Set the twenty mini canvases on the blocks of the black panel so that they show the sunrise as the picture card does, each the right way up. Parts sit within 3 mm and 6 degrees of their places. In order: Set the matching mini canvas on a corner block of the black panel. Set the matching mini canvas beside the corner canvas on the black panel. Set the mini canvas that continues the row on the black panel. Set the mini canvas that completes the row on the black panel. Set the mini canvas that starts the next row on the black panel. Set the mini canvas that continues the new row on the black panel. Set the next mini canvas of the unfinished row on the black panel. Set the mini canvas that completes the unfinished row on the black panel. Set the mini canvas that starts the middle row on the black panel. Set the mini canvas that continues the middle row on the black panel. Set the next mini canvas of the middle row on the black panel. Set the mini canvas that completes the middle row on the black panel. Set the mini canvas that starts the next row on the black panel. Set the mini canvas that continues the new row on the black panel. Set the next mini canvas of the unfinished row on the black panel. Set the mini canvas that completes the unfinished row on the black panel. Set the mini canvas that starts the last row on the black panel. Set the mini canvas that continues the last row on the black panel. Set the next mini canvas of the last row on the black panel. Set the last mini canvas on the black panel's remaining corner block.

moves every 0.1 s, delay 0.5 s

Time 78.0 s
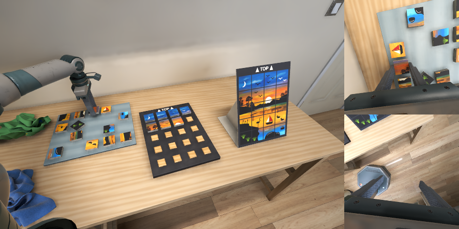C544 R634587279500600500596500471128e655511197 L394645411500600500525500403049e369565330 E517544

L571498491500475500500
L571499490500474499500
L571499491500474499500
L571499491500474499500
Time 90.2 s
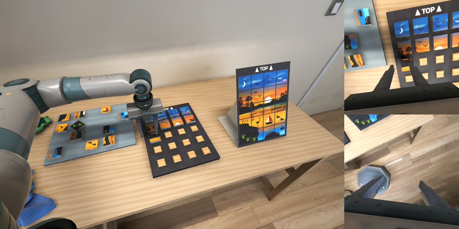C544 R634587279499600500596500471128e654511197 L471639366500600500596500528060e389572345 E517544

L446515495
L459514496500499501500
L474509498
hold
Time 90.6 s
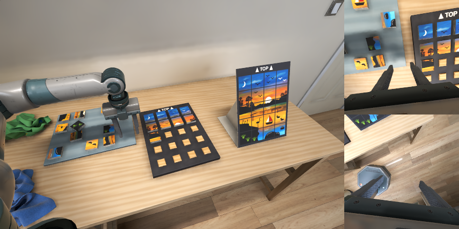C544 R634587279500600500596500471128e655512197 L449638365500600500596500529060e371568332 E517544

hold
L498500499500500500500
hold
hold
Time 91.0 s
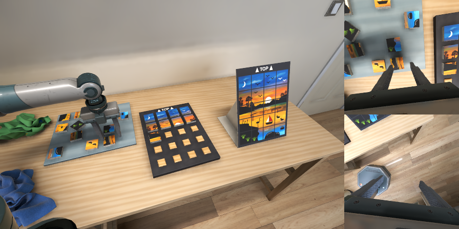C544 R634587279500600500596500471128e655511197 L431642364500600500595500530060e359565319 E517544

L500505499
L501511499
L501515499
L501514499
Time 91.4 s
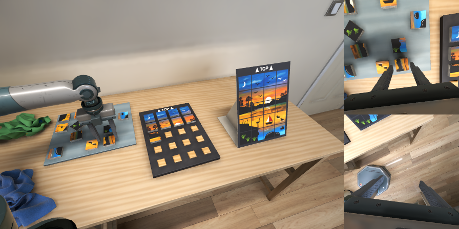C544 R634587279500600500596500471128e655511197 L427643363500600500595500530060e357565317 E517544

L500510499
L500507499
hold
L500501499500500500485
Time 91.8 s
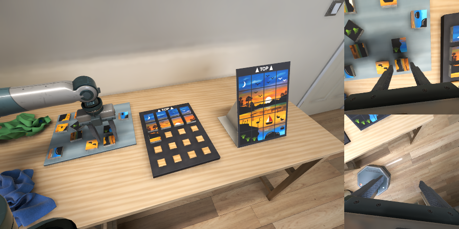C544 R634587279500600500596500471128e655511197 L427645363500600500595500530060e357565317 E517544

hold
L500500499500500500493
hold
L500498499
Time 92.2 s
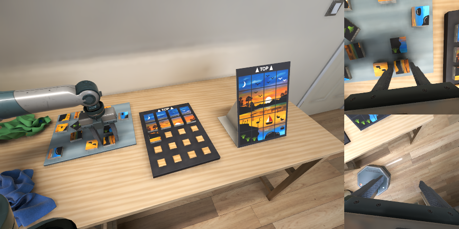C544 R634587279500600500596500471128e655511197 L427649363500600500595500530060e358566317 E517544

L499492499500500500504
L500485499
L504479500500503500500
L510476501500507500500
L523475503500515500500
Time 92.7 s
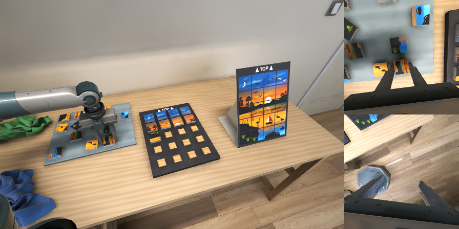C544 R634587279500600500596500471128e655511197 L427649363500600500595500530049e358567317 E517544

L536476504500524500500
L549482505500533500500e532503537
L559488506500540500500e542505544
L565494507500544500500
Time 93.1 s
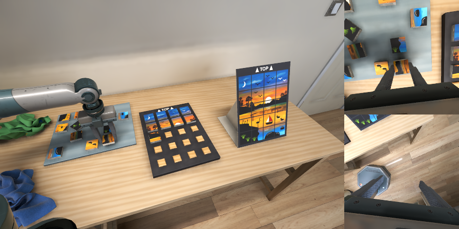C544 R634587279500600500596500471128e655511197 L428645363500600500596500529049e358566317 E517544

L568497508500545500500
L568498508500546500500
L568499507501546499500
L568500507501546499500
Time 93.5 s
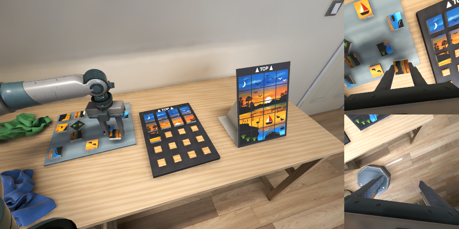C544 R634587279500600500596500471128e655511197 L440638365500600500600500502049e363566324 E517544

L567502507501545499500e561503534
L564505507500544500500
L559508507500540500500
L549509505501533499500
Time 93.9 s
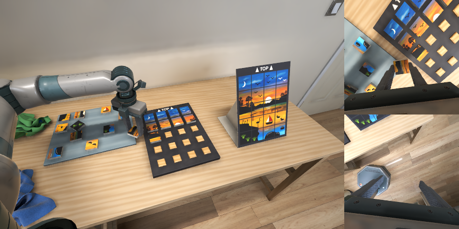C544 R634587279500600500596500471128e655511197 L461637368499600499588500453049e379568339 E517544

L537508504501526499500
L523505502501516499500
hold
hold
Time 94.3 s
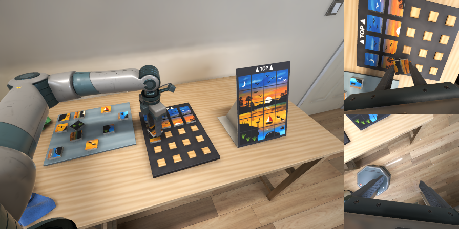C544 R634587279500600500596500471128e654511197 L482638370499600499555500417049e398570350 E517544

L500500499
hold
hold
hold
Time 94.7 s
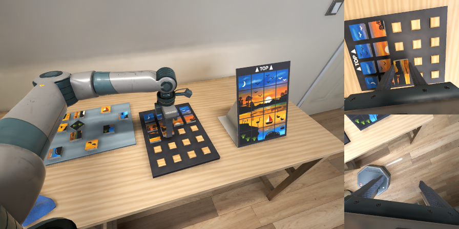C544 R634587279500600500596500471128e654511197 L494641372500600500530500405049e410571355 E517544

hold
L498499500
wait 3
L499505499
L498511500
L498515500
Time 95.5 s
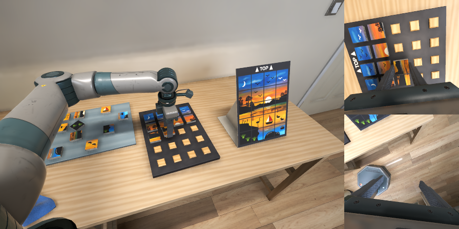C544 R634587279500600500596500471128e654511197 L495641372500600500529500404049e411572355 E517544

L499513500
L499510500
L499507499
L499505499
L499503499500500500510
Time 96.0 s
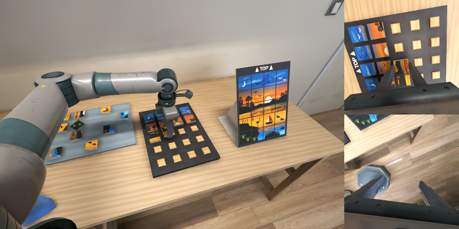C544 R634587279500600500596500471128e654511197 L495642372500600500529500404049e411572355 E517544

L499501499500500500505
hold
hold
L499498500
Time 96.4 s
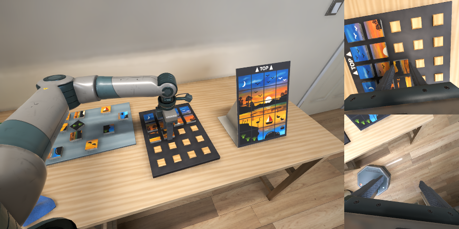C544 R634587279500600500596500471128e654511197 L494646372500600500529500404049e411574355 E517544

L499493500
L498486500
L493479501
L486476503
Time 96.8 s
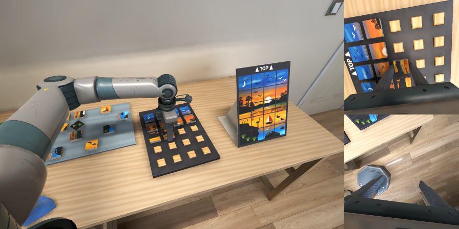C544 R634587279500600500596500471128e654511197 L494647372500600500529500404054e411575354 E517544

L471478507
L457481511500500500506
L444487515500501500500e457487484
L435492518e451488479
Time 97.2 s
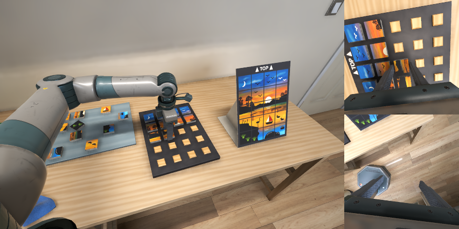C544 R634587279500600500596500471128e654511197 L494645372500600500529500404054e411574355 E517544

L430496519e448488475
L427498520500501500500
L426499520
L426499520500501500500
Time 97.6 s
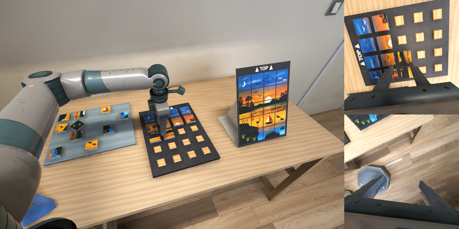C544 R634587279499600500596500471128e654511197 L485638374500600500529500404060e405570353 E517544

L427499520
L427499520500501500500
L427500520
L427500519500501501500
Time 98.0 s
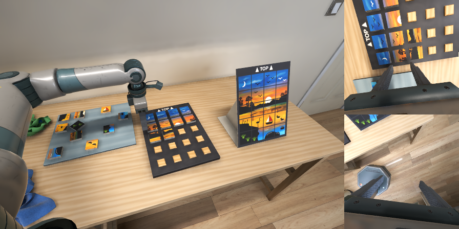C544 R634587279500600500596500471128e655512197 L463637381500600500528500404060e388567345 E517544

L427499520e476491478
L427499520501501501500
L427498520
L427499519500501500500
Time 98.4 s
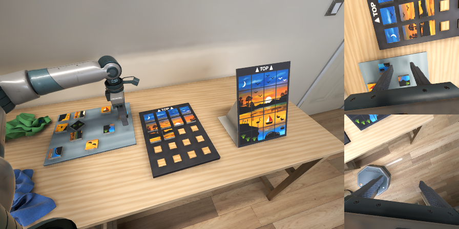C544 R634587279500600500596500471128e655511197 L440637388501600500527500404060e375565336 E517544

L427501519500501500500
L428503519
L432508518501501501500
L438512517501501501500
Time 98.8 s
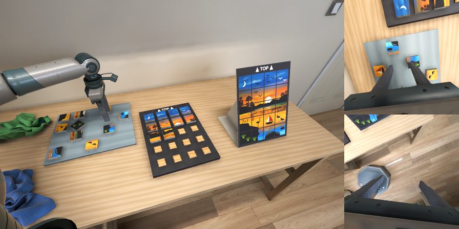C544 R634586279500600500596500471128e655511197 L417637394500600500526500403060e366562328 E517544

L449514514
L461513510
L476509506
hold
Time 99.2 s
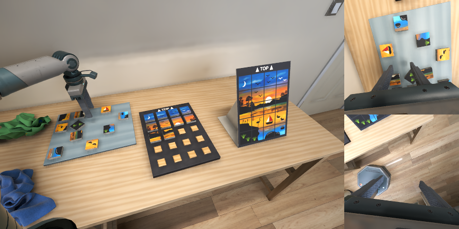C544 R634586279500600500596500471128e655511197 L394638401501600499525499403060e362562323 E517544

L496501501
hold
hold
hold
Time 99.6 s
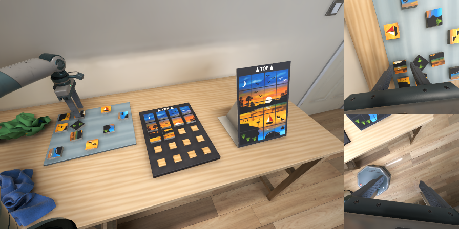C544 R635586279500600500596500471128e655511197 L378642405501600499524499403060e361563322 E517544

hold
hold
L502498499
hold
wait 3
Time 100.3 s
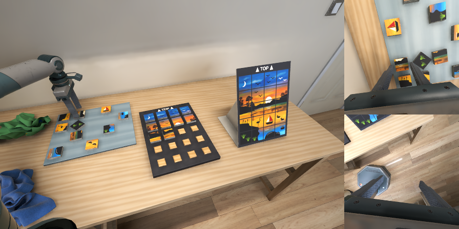C544 R634586279500600500596500471128e655511197 L376643406500600500524500403060e362564323 E517544

L500505499e502499502
L500511498
L500515498
L500514499
L500510499
